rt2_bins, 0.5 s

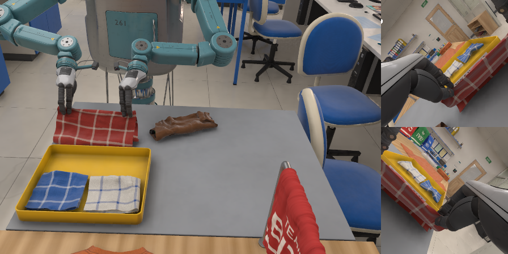R 560 -145 91, 44 0 -90, 89 11 44, 0, tips 14 34 125, 20 46 124, 4 49 126. L 561 41 93, 44 0 -90, -89 10 -44, 0, tips 15 -37 125, 23 -49 125, 3 -48 125. Base. Camera 1495 225 685, -83 2 -56, -1 100 5

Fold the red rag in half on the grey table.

0 105 128 109 128 122 128 255 128 128 128 128 128 128 128 128 128 104 128 109 129 122 128 254 128 128 128 128 128 128 128 128 128 128 128 128
